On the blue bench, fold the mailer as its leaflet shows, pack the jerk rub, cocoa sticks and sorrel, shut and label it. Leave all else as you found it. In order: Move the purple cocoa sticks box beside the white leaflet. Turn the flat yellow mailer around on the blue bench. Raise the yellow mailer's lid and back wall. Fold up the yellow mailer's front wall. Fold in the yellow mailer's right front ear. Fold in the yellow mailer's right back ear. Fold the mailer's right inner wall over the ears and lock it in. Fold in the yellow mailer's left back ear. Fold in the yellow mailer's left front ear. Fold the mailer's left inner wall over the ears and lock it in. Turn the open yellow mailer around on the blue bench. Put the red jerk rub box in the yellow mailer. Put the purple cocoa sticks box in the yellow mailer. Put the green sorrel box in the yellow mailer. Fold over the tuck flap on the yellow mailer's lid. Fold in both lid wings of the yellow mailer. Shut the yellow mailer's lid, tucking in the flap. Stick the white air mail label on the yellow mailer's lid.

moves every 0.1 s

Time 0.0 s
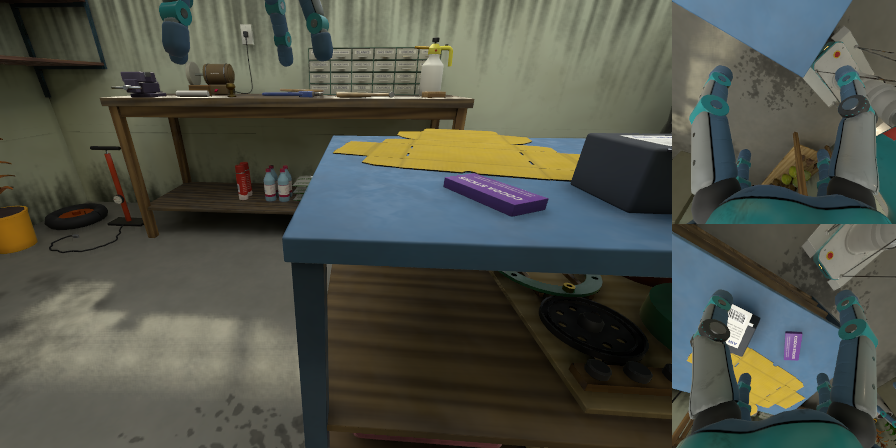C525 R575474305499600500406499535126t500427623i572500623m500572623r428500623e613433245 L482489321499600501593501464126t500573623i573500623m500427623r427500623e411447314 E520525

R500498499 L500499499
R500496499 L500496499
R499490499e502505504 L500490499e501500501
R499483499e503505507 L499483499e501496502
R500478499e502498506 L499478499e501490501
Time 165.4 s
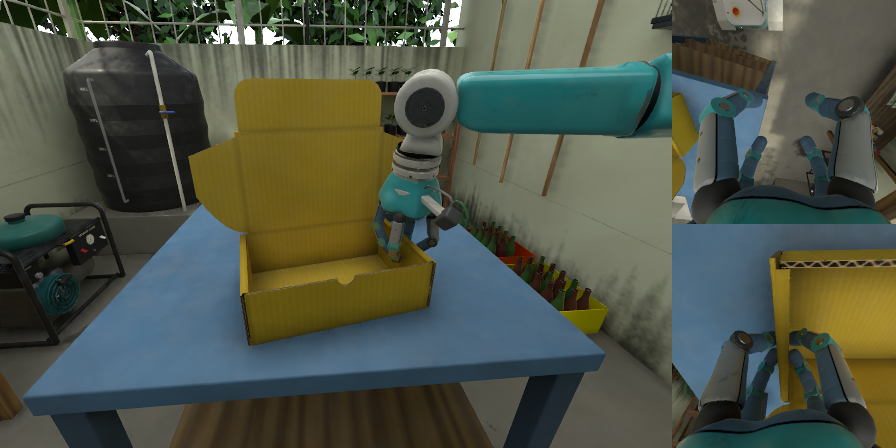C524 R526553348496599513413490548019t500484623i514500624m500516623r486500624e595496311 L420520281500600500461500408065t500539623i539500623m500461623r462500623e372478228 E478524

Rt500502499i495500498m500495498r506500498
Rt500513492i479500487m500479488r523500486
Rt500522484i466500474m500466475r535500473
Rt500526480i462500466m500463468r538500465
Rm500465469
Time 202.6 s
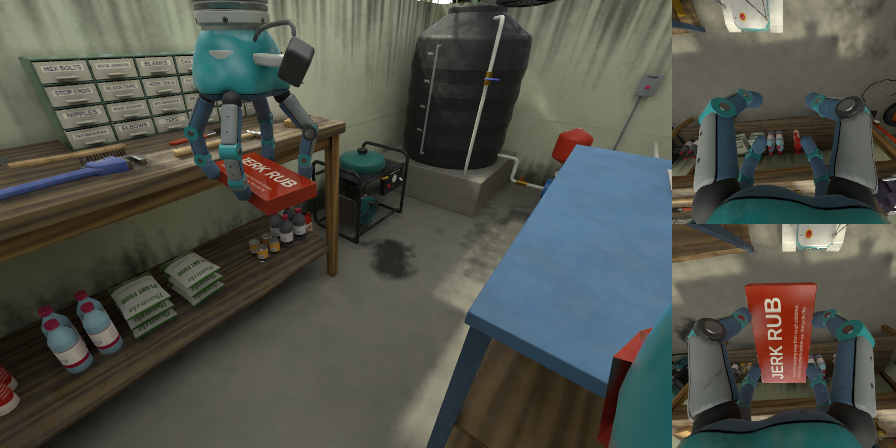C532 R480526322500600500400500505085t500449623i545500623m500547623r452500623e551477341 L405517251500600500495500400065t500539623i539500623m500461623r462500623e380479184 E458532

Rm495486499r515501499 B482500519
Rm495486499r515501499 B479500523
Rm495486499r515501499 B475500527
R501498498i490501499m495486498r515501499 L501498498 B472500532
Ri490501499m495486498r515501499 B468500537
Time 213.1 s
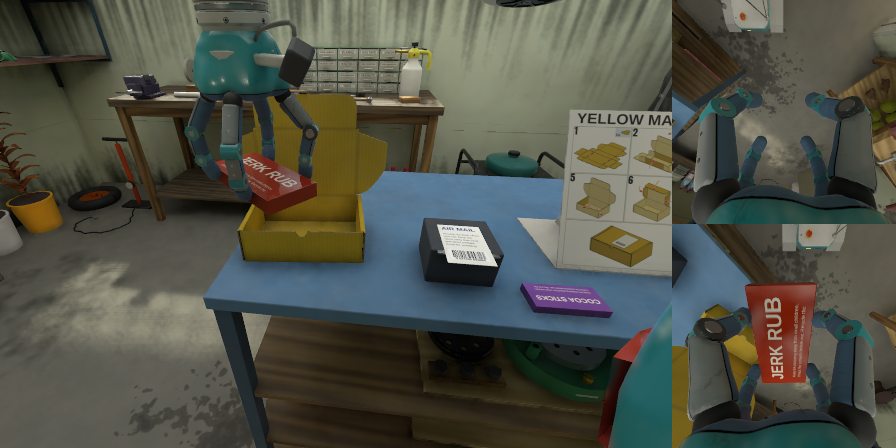C532 R480526323500600500400500505084t500449623i545500624m500546623r452500623e551477341 L405517251500600500495500400065t500539623i539500623m500461623r462500623e380480185 E458532

Rt499506500i490501499m495486499r515501499 B527494450
Rt499506500i490501499m495486499r515501499 B530493451
R500499501t499506500i490501499m495486498r515501499 B532491447
Rt499506500i490501499m495486498r515501499 B534489444
Rt499506500i490501499m495486498r515501499 B535487443
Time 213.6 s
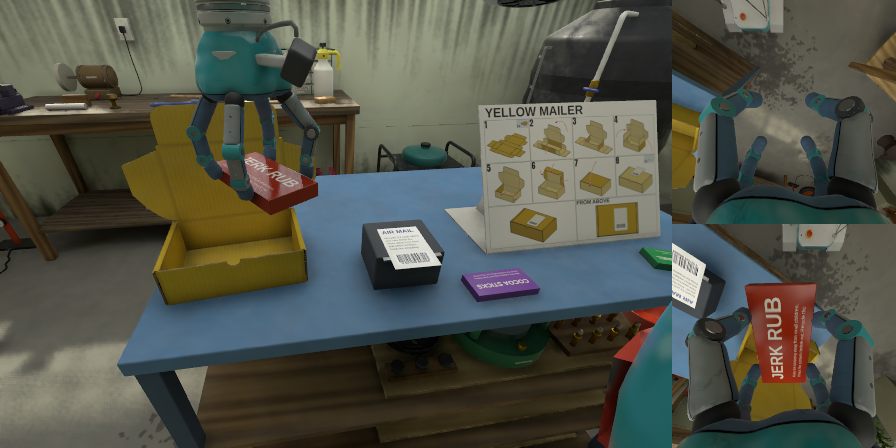C532 R481526323500600500400500505084t500449623i545500624m500546623r452500623e551477342 L405517251500600500495500400065t500539623i539500623m500461623r462500623e380480186 E458532

Rt499506500i490501499m495486499r515501499 L501499501 B534485443
Rt499506500i490501499m495486499r515501499 B533483444
Rt499506500i490501499m495486499r515501499 B532481448
Rt499506500i490501499m495486498r515501499 B530478452
Rt499506500i490501499m495486498r515501499 B527476458
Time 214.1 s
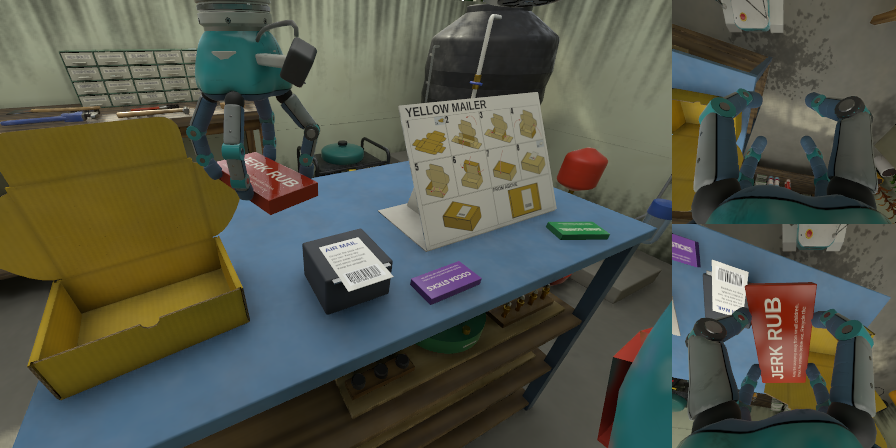C532 R481526323500600500400500505084t500449623i545500624m500547623r452500623e551477341 L406517251500600500495500400065t500539623i539500623m500461623r462500623e380480186 E458532

Rt499506500i490501499m495486498r515501499 B524474465
Rt499506500i490501499m495486499r515501499 B520472473
Rt499506500i490501499m495486499r515501499 B515471482
Rt499506500i490501499m495486499r515501499 B511469492
Rt499506500i490501499m495486498r515501499 B506468503
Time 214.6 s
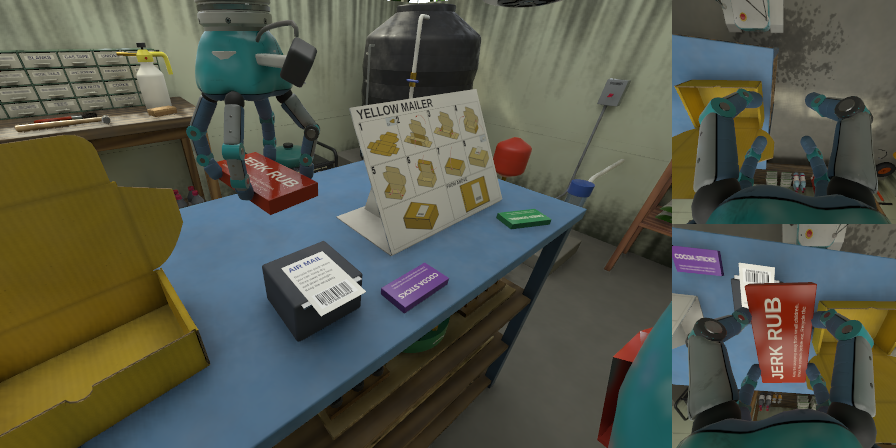C532 R481526323500600500400500505084t500449623i545500624m500547623r452500623e551477341 L406517251500600500495500400065t500539623i539500623m500461623r462500623e380479185 E458532

R501497498t499506500i490501499m495486498r515501499 B501467513
Rt499506500i490501499m495486498r515501499
Rt499506500i490501499m495486499r515501499 L501498497
Rt499506500i490501499m495486499r515501499
Rt499506500i490501499m495486499r515501499
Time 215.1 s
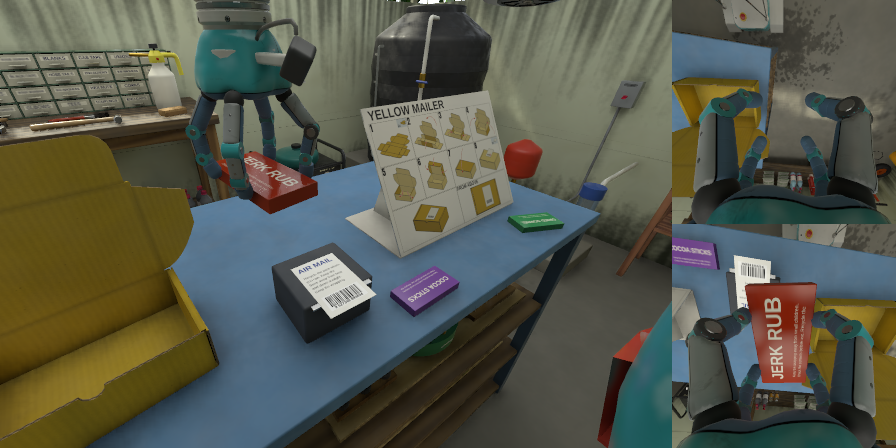C532 R481526323500600500400500505084t500449623i545500624m500547623r452500623e551477342 L406516251500600500495500400065t500539623i539500623m500461623r462500623e380480185 E458532

Rt499506500i490501499m495486498r515501499
Rt499506500i490501499m495486498r515501499
Rt499506500i490501499m495486498r515501499
Rt499506500i490501499m495486499r515501499
Rt499506500i490501499m495486499r515501499
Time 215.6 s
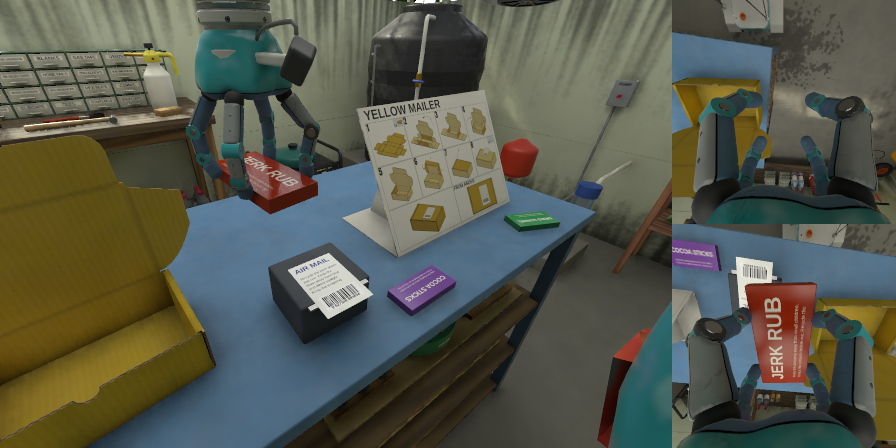C532 R481526323500600500400500505084t500449623i545500624m500546623r452500623e551477341 L406516251500600500495500400065t500539623i539500623m500461623r462500623e380479185 E458532

Rt499506500i490501499m495486499r515501499 B500500500
R500502499t499506500i490501499m495486499r515501499 L500502500
R499508500t499506500i490501499m495486498r515501499e500514499 L500508500e500511500
R503514499t499506500i490501499m495486498r515501499e501525499 L502515499e501520502
R505520498t499506500i490501499m495486498r515501499e501529499 L504520498e501524501
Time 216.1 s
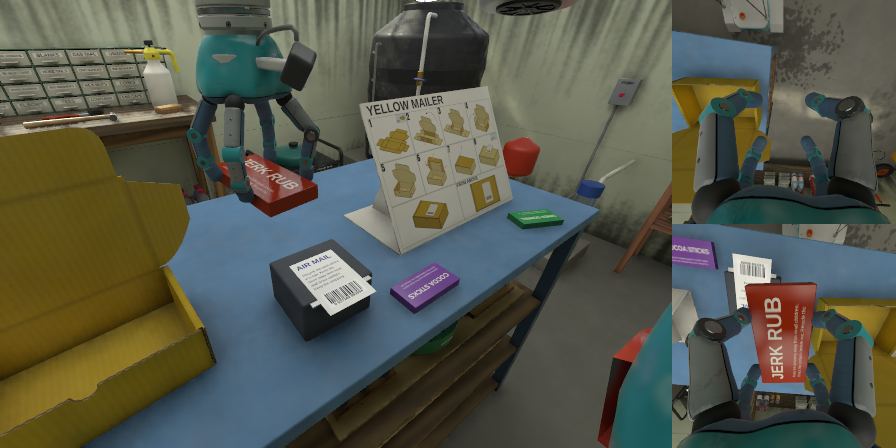C532 R481527323500600500400500505084t500449623i545500624m500547623r452500623e552480341 L406517251500600500495500400065t500539623i539500623m500461623r462500623e380482185 E458532

R501521499t499506500i490501499m495486499r515501499e500526499 L501521499e500522500
R498521500t499506500i490501499m495486499r515501499e498526499 L499521500e500522500
R498519499t499506500i490501499m495486499r515501499e498525499 L499520499e500522499
R501516499t499506500i490501499m495486498r515501499e499522500 L501516499e500520500
R501517499t499506500i490501499m495486498r515501499e500522500 L502517498e500521500
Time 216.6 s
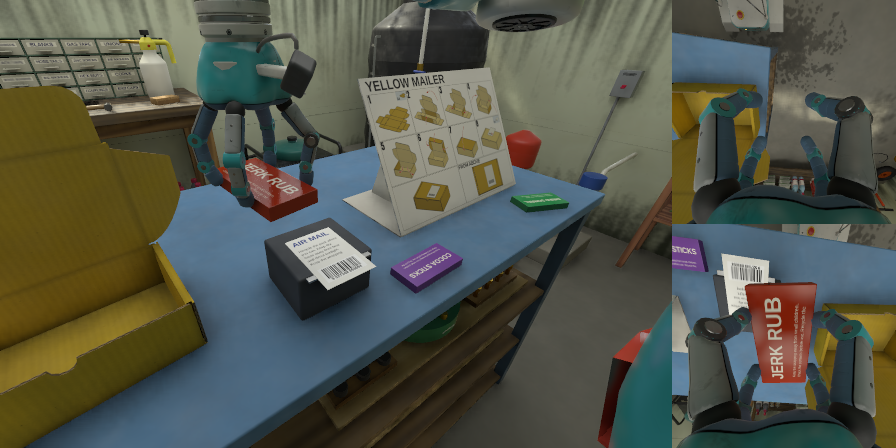C532 R481528323500600500400500505084t500449623i545500624m500547623r452500623e551482341 L406518251500600500495500400065t500539623i539500623m500461623r462500623e380482185 E458532

R501517499t499506500i490501499m495486498r515501499e499522500 L501518499e500521501
R500517499t499506500i490501499m495486499r515501499e499523500 L500518500e500521501
R500518499t499506500i490501499m495486499r515501499e499524500 L500518500e500521501
R501519499t499506500i490501499m495486499r515501499e499524500 L501519499e500521500
R501517499t499506500i490501499m495486498r515501499e499523500 L501517499e499520500
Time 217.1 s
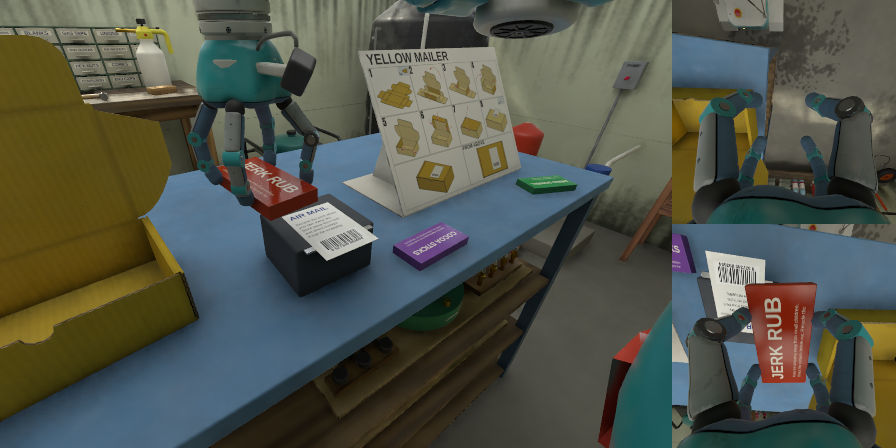C532 R481528323500600500400500505084t500449623i545500624m500547623r452500623e550484341 L406518251500600500495500400065t500539623i539500623m500461623r462500623e380482186 E458532

R500511499t499506500i490501499m495486498r515501499e499521501 L500511499e499518501
R500504499t499506500i490501499m495486498r515501499e499514500 L500504499
Rt499506500i490501499m495486499r515501499
Rt499506500i490501499m495486499r515501499
Rt499506500i490501499m495486499r515501499
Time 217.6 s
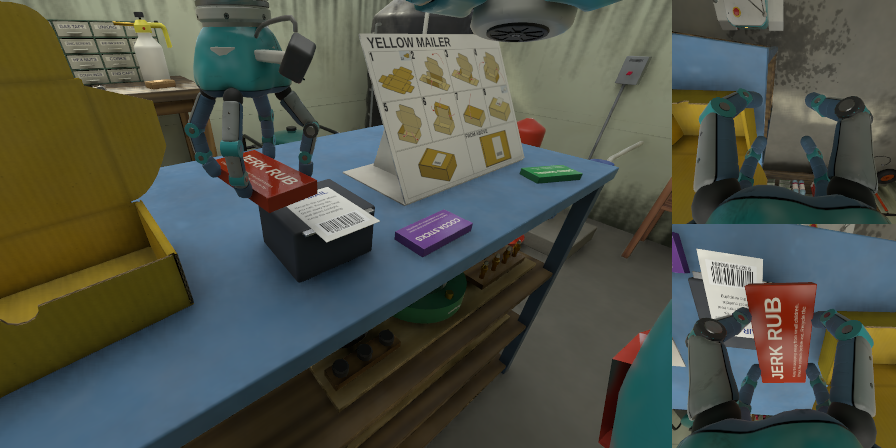C532 R481526323500600500400500505084t500449623i545500624m500547623r452500623e550484341 L406516251500600500495500400065t500539623i539500623m500461623r462500623e379482186 E458532

Rt499506500i490501499m495486499r515501499
Rt499506500i490501499m495486498r515501499 E502500
Rt499506500i490501499m495486498r515501499 E517496
Rt499506500i490501499m495486498r515501499 E543488
Rt499506500i490501499m495486499r515501499 E569481
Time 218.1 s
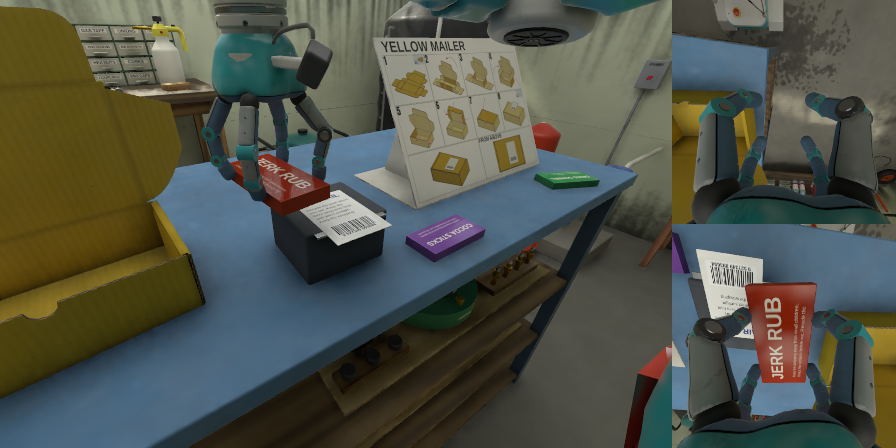C531 R487526324500600500401500512084t500449623i545500624m500546623r452500623e557485337 L407517257500600500489500401065t500539623i539500623m500461623r462500623e377482193 E462531

Rt499506500i490501499m495486499r515501499 E580478
Rt499506500i490501499m495486499r515501499 E569481
Rt499506500i490501498m495486498r515501499
Rt499506500i490501498m495486498r515501499
Rt499506500i491501499m495486498r515501499
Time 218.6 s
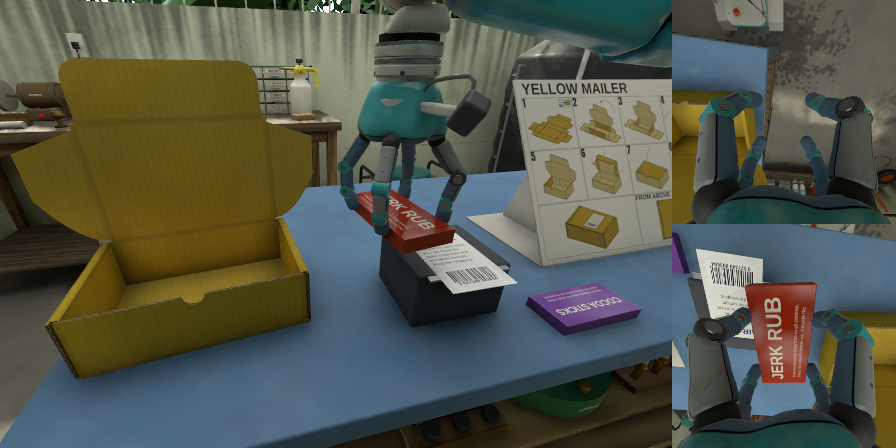C526 R518529323500600500409500542084t500449623i545500623m500546623r452500623e589487314 L422519284500600500459500409065t500539623i539500623m500461623r462500623e374484232 E479526

Rt499506500i491501499m495486498r515501499
Rt499506500i491501499m495486498r515501499
Rt499506500i490501499m495486498r515501499
Rt499506500i490501499m495486499r515501499
R494499500500495500500t499506500i490501499m495486499r515501499
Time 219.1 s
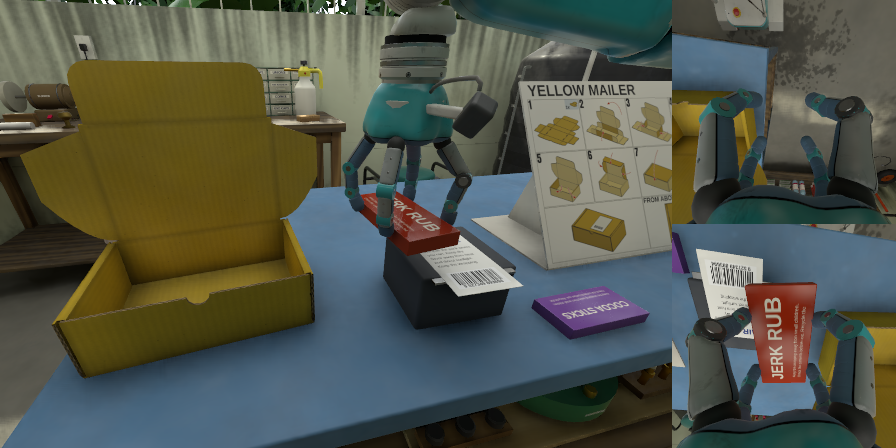C526 R519529323500600500409500542084t500449623i545500623m500546623r452500623e590487313 L423519284500600500458500409065t500539623i539500623m500461623r462500623e374484233 E480526

R476501500500481500500t499506500i490501499m495486499r515501499
R461503500500470500500t499506500i490501499m495486498r515501499
R455504500500466500500t499506500i490501499m495486498r515501499
R456504501500466500500t499506500i490501499m495486498r515501499
R456503500501466500500t499506500i490501499m495486499r515501499
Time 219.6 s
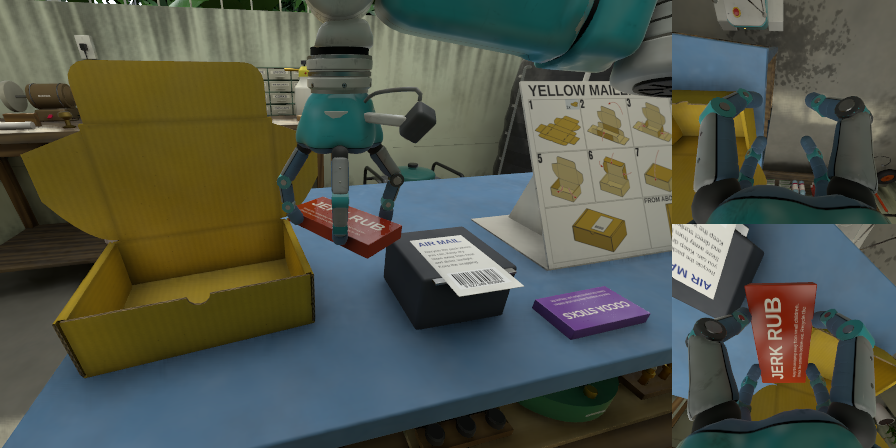C526 R500531323500600500400500493084t500449623i545500623m500546623r452500623e572487316 L423519284500600500458500409065t500539623i539500623m500461623r462500623e374484233 E480526

R456503500501466500500t499506500i490501499m495486499r515501499
R456503500500466500500t499506500i490501499m495486499r515501499
R456504501500465500500t499506500i490501499m495486498r515501499
R456504501500465500500t499506500i490501499m495486498r515501499
R456503500500465500500t499506500i490501499m495486498r515501499
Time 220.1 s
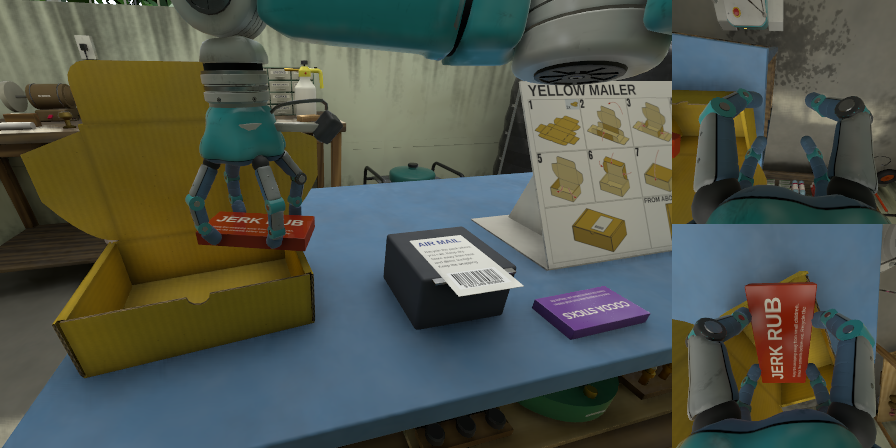C526 R476534324500600499424500435084t500449623i545500623m500546623r452500623e547484313 L423519284500600500458500409065t500539623i539500623m500461623r462500623e374484233 E480526

R456503500501466500500t499506500i490501499m495486499r515501499
R463502500501471500500t499506500i490501499m495486499r515501499
R481500500501484500500t499506500i490501499m495486499r515501499
Rt499506500i490501499m495486499r515501499
Rt499506500i490501499m495486498r515501499
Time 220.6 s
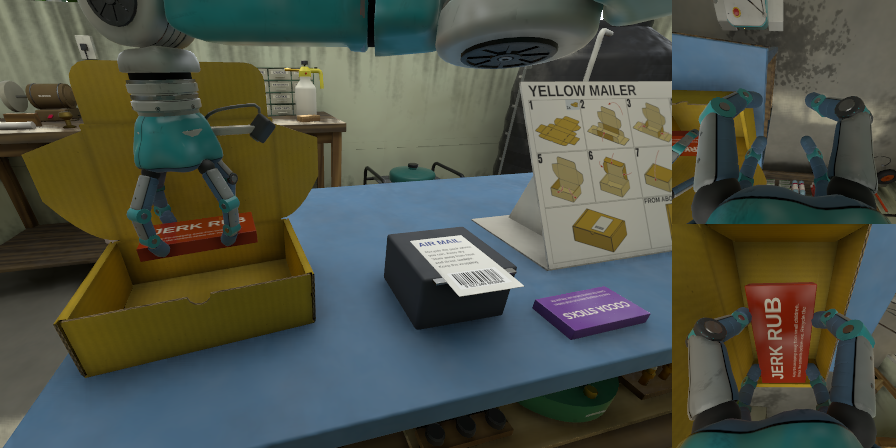C526 R461535324501600500456501410084t500449623i545500623m500547623r452500623e531482306 L423519284500600500458500409065t500539623i539500623m500461623r462500623e374484233 E480526

Rt499506500i490501499m495486498r515501499
R500504499t499506500i490501499m495486498r515501499
R500517499t499506500i490501499m495486499r515501499
R501529500t499506500i490501499m495486499r515501499
R501533500t499506500i490501499m495486499r515501499
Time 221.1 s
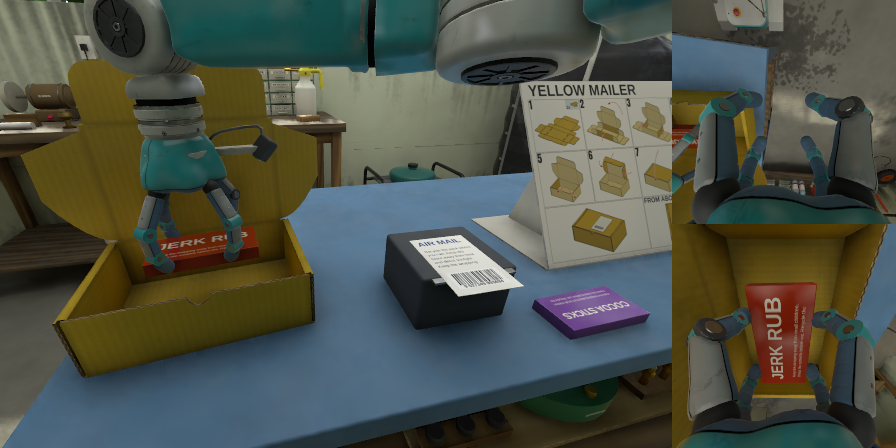C526 R461543325500600500455500411084t500449623i545500623m500547623r452500623e531486306 L423519284500600500458500409065t500539623i539500623m500461623r462500623e374484233 E480526

R501533499t499506500i490501499m495486498r515501499
R500529498500499500500t499506500i490501499m495486498r515501499
R500524499t499506500i490501499m495486498r515501499
R500517499t499506500i490501499m495486499r515501499
R501510500t499506500i490501499m495486499r515501499
